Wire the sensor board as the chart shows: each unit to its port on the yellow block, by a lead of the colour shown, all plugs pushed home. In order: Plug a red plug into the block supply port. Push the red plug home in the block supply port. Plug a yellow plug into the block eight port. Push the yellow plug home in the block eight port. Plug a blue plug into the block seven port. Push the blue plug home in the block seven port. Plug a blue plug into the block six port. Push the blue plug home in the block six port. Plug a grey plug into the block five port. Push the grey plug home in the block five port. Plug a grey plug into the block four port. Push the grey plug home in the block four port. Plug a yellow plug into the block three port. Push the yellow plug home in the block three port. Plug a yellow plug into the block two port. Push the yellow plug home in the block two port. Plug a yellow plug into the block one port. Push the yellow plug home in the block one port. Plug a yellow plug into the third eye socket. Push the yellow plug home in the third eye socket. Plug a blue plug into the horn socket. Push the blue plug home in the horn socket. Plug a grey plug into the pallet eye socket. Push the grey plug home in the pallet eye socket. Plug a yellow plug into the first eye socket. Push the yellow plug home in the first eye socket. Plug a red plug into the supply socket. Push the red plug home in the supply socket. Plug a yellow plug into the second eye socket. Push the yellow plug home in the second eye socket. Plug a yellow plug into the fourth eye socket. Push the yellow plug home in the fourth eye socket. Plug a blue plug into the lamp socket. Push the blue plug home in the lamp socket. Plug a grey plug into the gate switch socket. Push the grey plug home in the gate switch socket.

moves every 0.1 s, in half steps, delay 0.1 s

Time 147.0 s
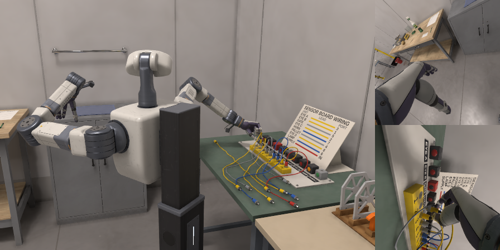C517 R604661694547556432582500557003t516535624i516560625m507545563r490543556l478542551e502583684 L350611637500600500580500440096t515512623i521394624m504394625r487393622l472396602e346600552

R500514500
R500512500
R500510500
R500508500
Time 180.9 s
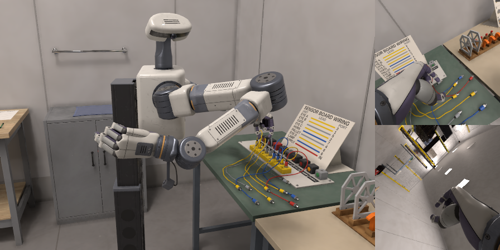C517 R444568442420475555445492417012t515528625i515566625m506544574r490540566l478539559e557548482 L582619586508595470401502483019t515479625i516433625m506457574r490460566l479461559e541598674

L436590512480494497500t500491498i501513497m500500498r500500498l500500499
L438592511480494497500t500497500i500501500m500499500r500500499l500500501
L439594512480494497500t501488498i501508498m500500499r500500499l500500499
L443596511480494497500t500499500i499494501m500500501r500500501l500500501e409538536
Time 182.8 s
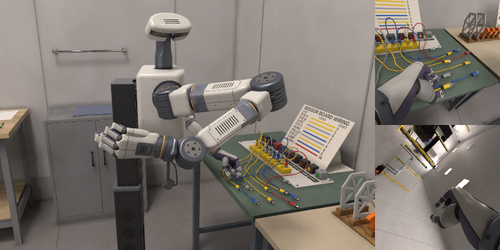C517 R444568442420475555445492417012t515528625i515566625m506544574r490540566l478539559e557548482 L552669591517579441404500472012t515472624i515435625m506456574r490460566l479461560e494622691

L514524478500492500500
L514526478500492500500
L510526482500494500500
L507524490
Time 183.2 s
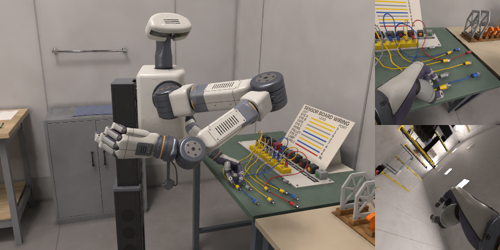C517 R444568442420475555445492417012t515528625i515566625m506544574r490540566l478539559e557548482 L555673587520579442406500467012t515472624i515435625m506456574r490460566l479461560e495628685

L503520497500498500500
L500514500
hold
L500506500
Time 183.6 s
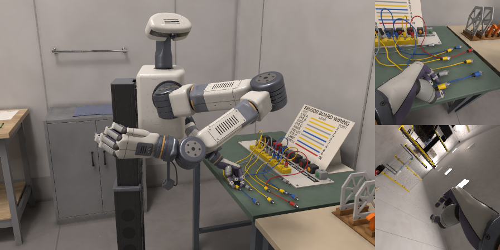C517 R444568442420475555445492417012t515528625i515566625m506544574r490540566l478539559e557548482 L556677585521579442406500466011t516472624i515435625m506456574r490460566l479461560e494630683

Lt499500500
hold
Lt499495500i500505500
L500504500
Li500506500e506498500
Lt499495500i500506500
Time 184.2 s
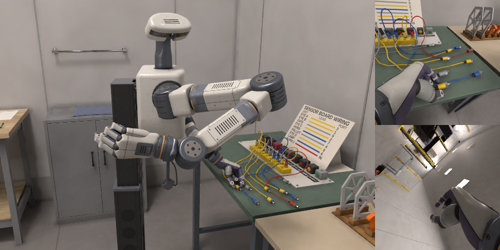C517 R444568442420475555445492417012t515528625i515566625m506544574r490540566l478539559e557548482 L556677585521579442406500465008t516470625i516438626m506456574r490460566l479461560e494630683

Lt499495500i501506500
Lt499500500i501507500
Lt499492498i501510497m500500499r500500499l500500499
Lt500484495i502517494m500500497r500500497l501500497
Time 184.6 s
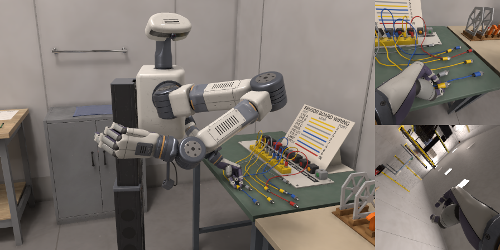C517 R444568442420475555445492417012t515528625i515566625m506544574r490540566l478539559e557548482 L556677585522578442406500465004t516468625i516441627m506456574r490460566l479461560e495629683

Lt501477492i504522490
Li504522491m500500497r500500497l501499497
Lm500500497r500500497l501500497
L500502500m500500497r500500497l500500498
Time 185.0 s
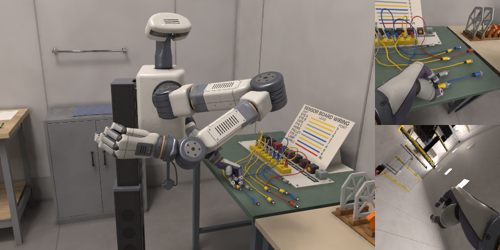C517 R444568442420475555445492417012t515528625i515566625m506544574r490540566l478539559e557548482 L556677585521579442406500465003t516467625i516443626m506456571r490460563l479461557e495629683

L506488503m500500497r500500497l500500498
L513472504503500500500
L520450509508502500500t501484495i502516494m500500497r500499497l500499498
L527432510516506499500t501488497i501512496m500500497l500499498e545476509
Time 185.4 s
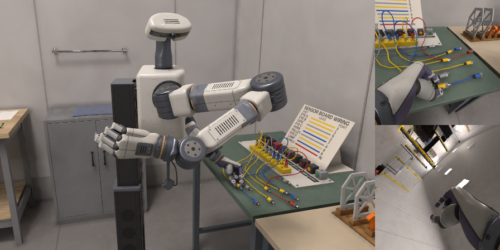C517 R444568442420475555445492417012t515528625i515566625m506544574r490540566l478539559e557548482 L557674586521580443406500465003t515467625i517443626m506456567r490460559l479460554e497628684

L534416512525510497500m500500497l500499498e564468505
L539406517531512497500t501487497m500499498r500499499e574462501
L544404524533514499500t501485496i502515495m500499498l500499499e574454503
L549406536534514500500t501483495i503517494r500499499e569444508
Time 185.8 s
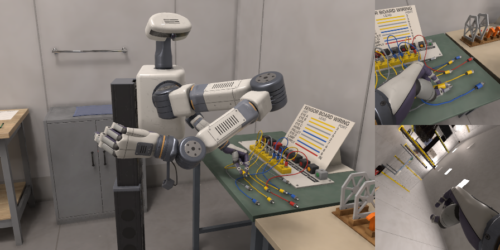C517 R444568442420475555445492417012t515528625i515566625m506544574r490540566l478539559e557548482 L564658589520587455404507472003t515468625i516443626m506456564r490459557l478459552e508622684

L552416550535512499500t501482494i503519493r499499499e558436516
L555428564535512499500t501487496i502513495
L554444575535514499500t501488497i502512496r500498499
L556454585535514499500
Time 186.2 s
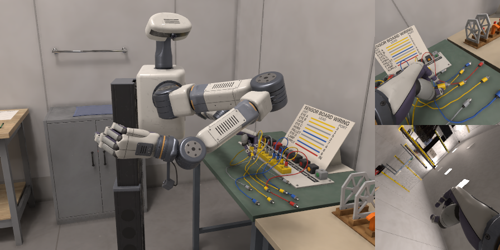C517 R444568442420475555445492417012t515528625i515566625m506544574r490540566l478539559e557548482 L574641600517596477402513484003t515467625i516443626m506455563r490458556l478458551e520610688

L554466590534512497500r500499500
L554472590534512497500e493442538
L554474592534514497500e491444531
L554474592534512497500e487452530
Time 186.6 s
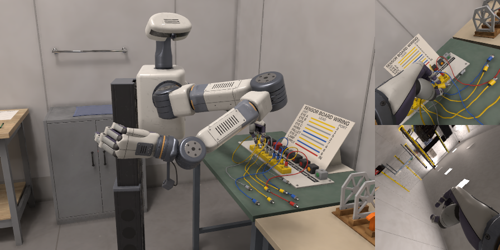C517 R444568442420475555445492417012t515528625i515566625m506544574r490540566l478539559e557548482 L588632622517598503402517499004t515467625i516443626m506455563r490457556l478458551e520594698

L553476591534512497500t501487496i502513496e487458524
L554476590537514498500t501485495i502515495
L557480592537514498500t501483495i503517494
L560486590534512497500t501482494i503519493
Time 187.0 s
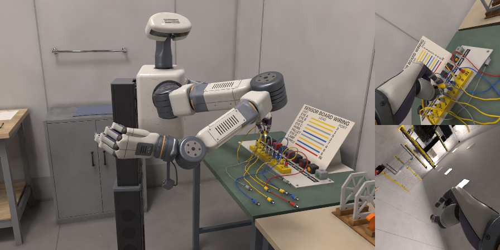C517 R444568442420475555445492417012t515528625i515566625m506544574r490540566l478539559e557548482 L598627640520595524402517511003t515467625i516442627m506455563r490457556l478458551e518587701

L563494587534512497500t502480493i504521492
L567500585534512497500t502479492i504522491
L570508585534514497500
L571514581534514497500
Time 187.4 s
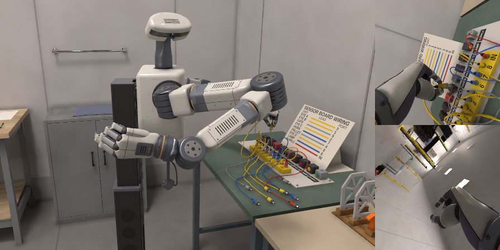C517 R444568442420475555445492417012t515528625i515566625m506544574r490540566l478539559e557548482 L612625660524586545404514524002t514466625i520443627m506455563r490457556l478458551e517584703

L571522578535514496500t505479493e520498489
L571530573535514496500e524502485
L566542564534512497500e527512479
L557554556531512497500
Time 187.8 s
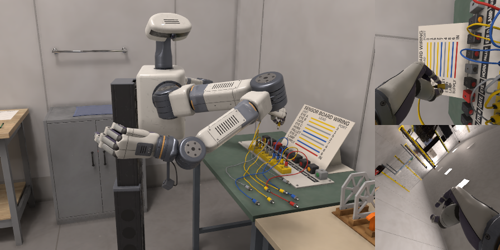C517 R444568442420475555445492417012t515528625i515566625m506544574r490540566l478539559e557548482 L627629678531571563407508537002t513466625i518443627m506455563r490457556l478458551e521583701

L542560537525510497500t506479493
L525558520520508497500
L511548506513506499500t504479493
L504534501
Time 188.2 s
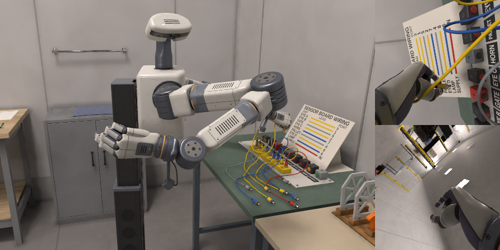C517 R444568442420475555445492417012t515528625i515566625m506544574r490540566l478539559e557548482 L637640687536558573410501544003t514467625i518443627m506455563r490457556l478458551e526588696

L501516499501502499500t502484495i501516494r500500499
Lt502489497i500512496
hold
Lt503488497
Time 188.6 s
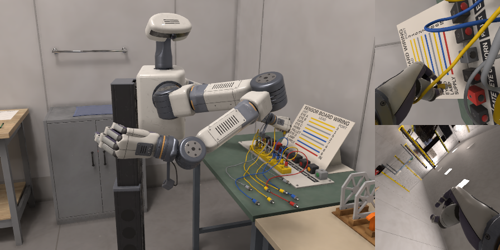C517 R444568442420475555445492417012t515528625i515566625m506544574r490540566l478539559e557548482 L638644687538556574411500545003t513467625i516443627m506455563r490457556l478458551e526591694

hold
hold
hold
L500514500496500499500
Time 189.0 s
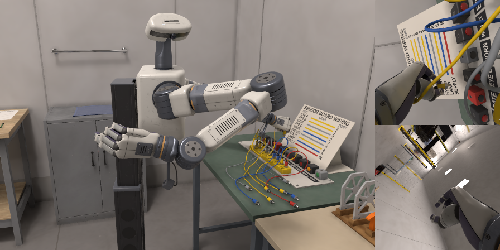C517 R444568442420475555445492417012t515528625i515566625m506544574r490540566l478539559e557548482 L638644687538556574411500545004t514467625i516443627m506455563r490457556l478458551e526591694

L501528499493500496500
L501538499492500494500
L503542497492500494500
L503540497490500496500
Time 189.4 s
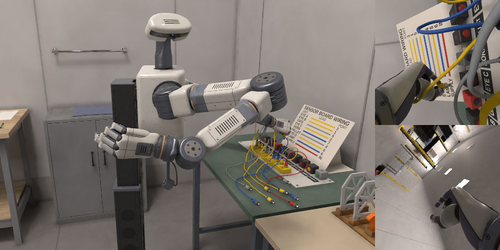C517 R444568442420475555445492417012t515528625i515566625m506544574r490540566l478539559e557548482 L638649687539558572411504545004t514467625i516443627m506455563r490457556l478458551e526594693

L501536499493500496500
L500528500494500497500
L500522500
L500516500
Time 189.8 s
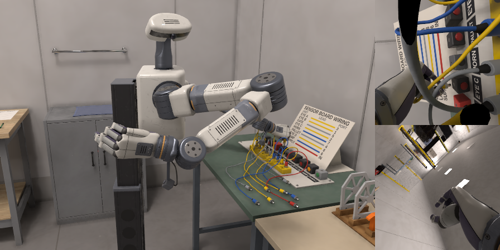C517 R444568442420475555445492417012t515528625i515566625m506544574r490540566l478539559e557548482 L638657687540561568411509545004t514467625i516443627m506455563r490457556l478458551e525598691

L500512500
L500508500e503498497
L499508501
hold
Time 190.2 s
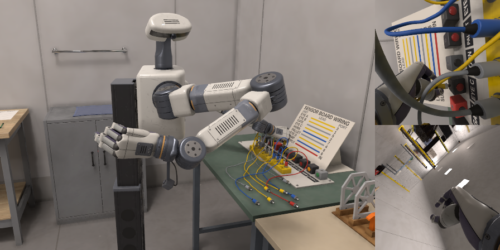C517 R444568442420475555445492417012t515528625i515566625m506544574r490540566l478539559e557548482 L638660687541561568411509545003t513467625i516443627m506455563r490457556l478458551e526599690

Lt502487496i502513495r500500501
Lt503485496i503515495
Lt503483495i503517494
Lt503482494i503519493r500500499
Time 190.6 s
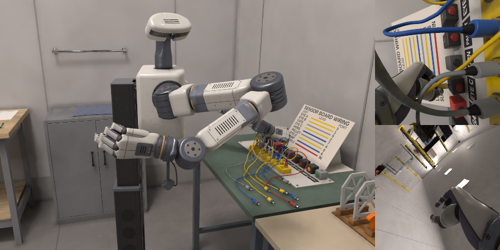C517 R444568442420475555445492417012t515528625i515566625m506544574r490540566l478539559e557548482 L638660687541561568411509545003t513467625i516443626m506455563r490457556l478458551e526599690

Lt503480494i503521492
Lt503482494i503519493
Lt504480493i504520492
Lt504478493i504522491
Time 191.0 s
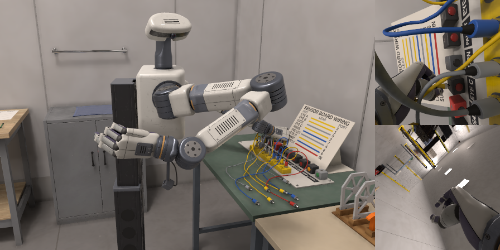C517 R444568442420475555445492417012t515528625i515566625m506544574r490540566l478539559e557548482 L638660687541561568411509545003t513466625i516443627m506455563r490457556l478458551e526599690

L501504501
L500508503500500500500t503479493
L499510504i502523491
L499512504
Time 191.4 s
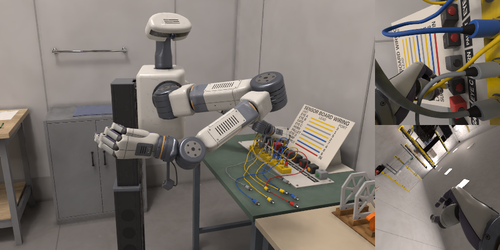C517 R444568442420475555445492417012t515528625i515566625m506544574r490540566l478539559e557548482 L639660687541561568411510545002t513465625i518442627m506455563r490457556l478458551e526599690

hold
hold
hold
L500506503t505481494i504521492m500500501r500500501
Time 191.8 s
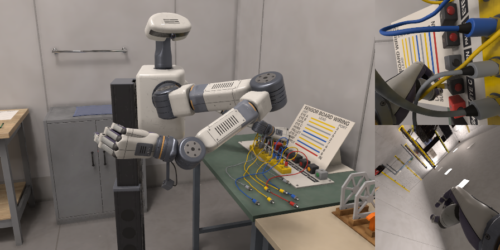C517 R444568442420475555445493417012t515528625i515566625m506544574r490540566l478539559e557548482 L638661687541561568411510545002t512466625i515442627m506455563r490457556l478458551e526600690

L499502504t504491497i502510496m500502503r500501504l501502502
L500496506t503502499i500497499m500500506r500502509l501503505
L499488507t503505500i499493499m500501506r500501506l501502507
L501480507t502505500i499493499l500501506
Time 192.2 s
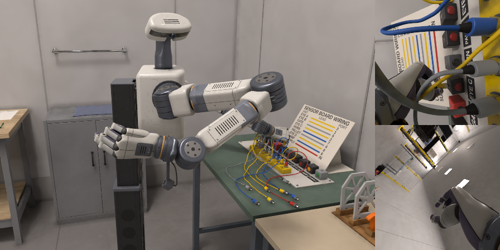C517 R444568442420475555445492417012t515528625i515566625m506544574r490540566l478539559e557548482 L638661687541561568411509545003t513467625i516441626m506456566r490459560l479460553e526600690

L500476506t501504500i499494499m500500502r500500502l500500503
L499484501t500502500i500498500m500500502l500500502
Lm500500502
Li500501500m500500502r500501501
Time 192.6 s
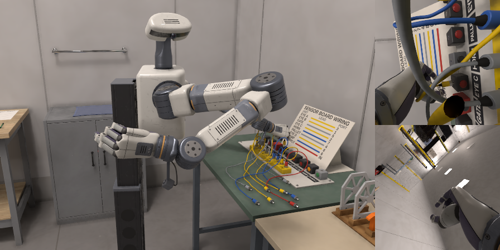C517 R444568442420475555445492417012t515528625i515566625m506544574r490540566l478539559e557548482 L638657688541561568411510545012t515472625i515434625m506456571r490459565l479461559e525597692

Lt500499500m500500502r500501501
Lm500500502
hold
L500500500t500494500i500504500
hold
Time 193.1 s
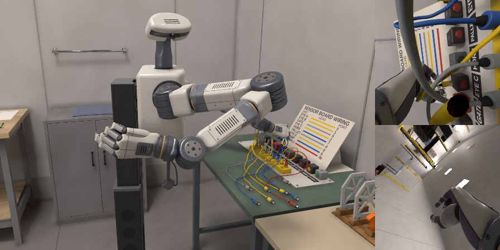C517 R444568442420475555445492417012t515528625i515566625m506544574r490540566l478539559e557548482 L638657688541561568411509545010t515471625i515435625m507457574r490460566l479461560e525597692

L501500501t499495500i500505500
Lt500495500i501505500
Lt500495500i501505500
Lt500495500i501505500
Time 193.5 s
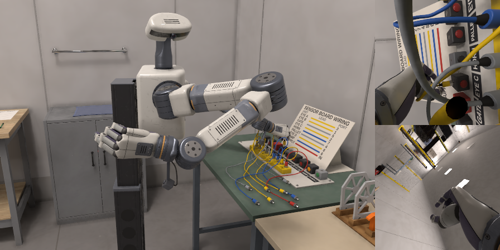C517 R444568442420475555445492417012t515528625i515566625m506544574r490540566l478539559e557548482 L638657689541561568411509545001t515465625i516440625m507457574r490460566l479461560e525597692

Lt500495500i500505500
Lt500495499i500505499
Lt501488496i502512496m500500498r500500498l500499498
Lt502481493i503518493m500500497r500500497l501500497
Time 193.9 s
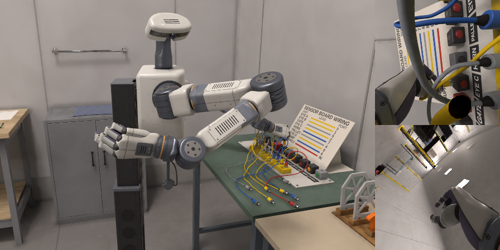C517 R444568442420475555445492417012t515528625i515566625m506544574r490540566l478539559e557548482 L638657689541561568411509545000t515462625i516443626m507457574r490460566l479461560e525597692

L500502500t502480492i504519492m500500497l501500497
Lt502480492i504519492m500500497r500500497l501499497
Li502520492m500500497r500500497l501500497
L499510501t501480492m500500497r500500497l500500498
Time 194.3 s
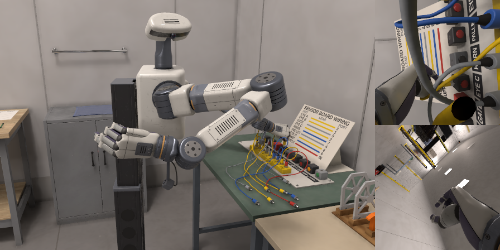C517 R444568442420475555445492417012t515528625i515566625m506544574r490540566l478539559e557548482 L639656688541561568411510545000t516460625i524445626m507456570r490460562l479461556e525597692

L497516503m500500497r500500497l500500498
L496520504t503480492m500500497l500500498
L494524503m500500497r500499498l500499498
L496528504m500500497r499499498l500499498
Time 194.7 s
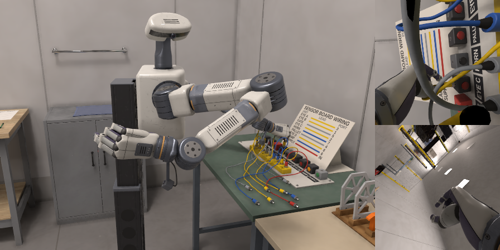C517 R444568441420475555445493417012t515528625i515566625m506544574r490540566l478539559e557548482 L639656688542560568411511545000t513459624i527447626m507456566r491460559l479460553e525598692

L496532504m500499498
L494534506
L493536507t505481493i493515493m500499499r500499499l500499499
L494536508t504487496i492509496r500498500l500499500
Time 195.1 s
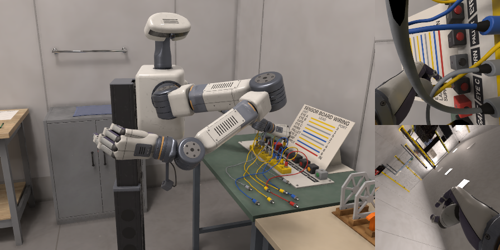C517 R443568441420475555445493417012t515528625i515566625m506544574r490540566l478539559e557548482 L639657687542560568411512545000t512459624i526448625m507456563r490459557l479459552e525599691

Lt506490497i495509496m500500502l500500501
Lt509489497i501511496r500500502
Lt509487496i502513495
Lt510486496i503514495r500500501
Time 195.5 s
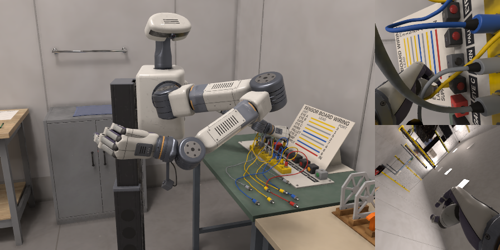C517 R444568442420475555445493417012t515528625i515566625m506544574r490540566l478539559e557548482 L639659688542560568411511545000t506459623i516445626m507455565r490458558l478459552e525600691

hold
L499512504t509492498i501509497m500500502r500500502l501500502
L497510503t508504500i499498499m500501505r500502503l500500502
L497506500t507512501i498491500m500501508r500503504l500502505
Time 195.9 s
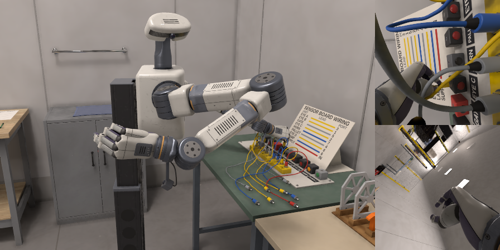C517 R444568442420475555445493417012t515528625i515566625m506544574r490540566l478539559e557548482 L638659688541561568411510545000t507459624i516444626m507456566r490458559l479459554e525599691

L494500497t508513501i499490500r500502504l500501503
L493492490t504511500i499491499m500501503r500500502l500500503
L489484483t501505500i499496500m500500502r500500502l501500502
L480474469497498500500t500502500i500499500r500500502
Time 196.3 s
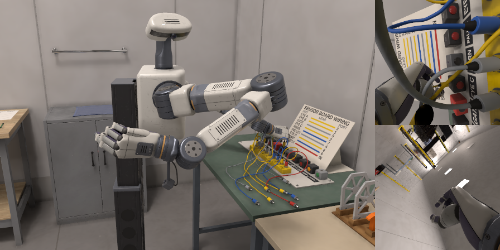C517 R444568442420475555445492417012t515528625i515566625m506544574r490540566l478539559e557548482 L637659687541561568411509545011t516471624i515435625m507457573r490461563l478460557e524599692

L474464453493496501500i500501500r500500502e493482515
L465452439484494501500r500499501l500500501e491476520
L461446429475490503500i500501500r500499501
L455442423469488503500t500499500
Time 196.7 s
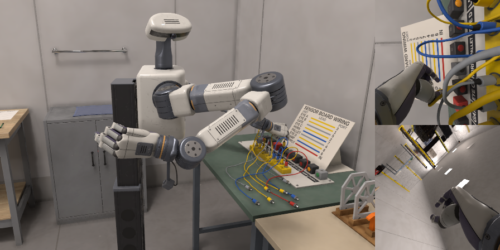C517 R444568442420475555445492417012t515528625i515566625m506544574r490540566l478539559e557548482 L632652678539565565410512542013t516473624i515434625m507457575r490460565l479461559e523596695

L454442419467488501500
L454444419466488503500t499499500
L454448416467486504500
L453454415467486504500e509498494
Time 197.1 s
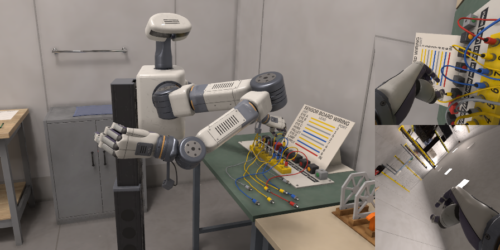C517 R444568442420475555445492417012t515528625i515566625m506544574r490540566l478539559e557548482 L622640660533579551407519531012t516472624i515434625m507457575r490460566l479461560e521593697

L451462410467488504500e513500490
L450472409467488504500e514508486
L447484406467486504500e516520479
L447498406466486503500e516530473
